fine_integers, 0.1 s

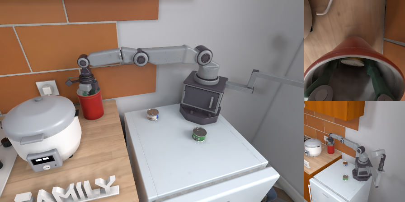R 370 -474 133, 3 -3 -100, -93 -38 -1, 62. Camera 853 119 627, -74 -38 -56, -47 88 2
37019,-47426,13294,25966,-17453,634,6151

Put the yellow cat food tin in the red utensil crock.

37115,-47379,13374,25982,-17457,631,7352
